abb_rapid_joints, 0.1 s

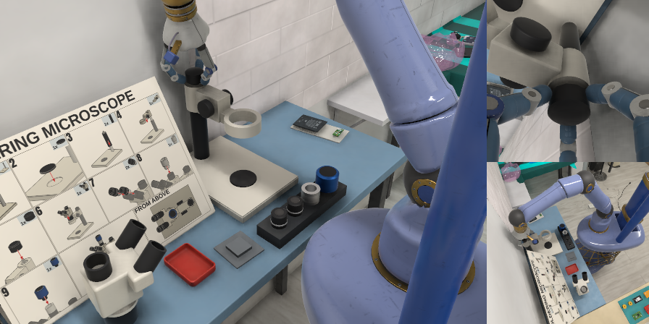R joints -16 30 7 76 -19 69 11, 594 137 231, 19 -19 -96, 95 30 13, 39, tips 0 -27 146, 24 14 146, -24 14 147. Torso joints 472. Base. Camera -267 510 678, 70 -40 -59, -50 -86 -2
MoveAbsJ [-16.5,30.0,6.6,75.8,-18.7,69.3,11.4], vmax, fine, tool0;
g_MoveTo 38.8;
Set_thumb [0.0,-26.5,145.6];
Set_index [24.3,14.5,145.8];
Set_middle [-23.6,14.0,147.0];
Set_torso [471.8];
Set_base [0.0,0.0,0.0];

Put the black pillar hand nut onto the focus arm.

MoveAbsJ [-16.5,30.0,6.5,75.9,-18.8,69.2,11.4], vmax, fine, tool0;
g_MoveTo 58.8;
Set_thumb [0.0,-39.5,145.6];
Set_index [35.3,20.5,145.8];
Set_middle [-33.6,20.0,146.0];
Set_base [-0.1,0.0,0.0];
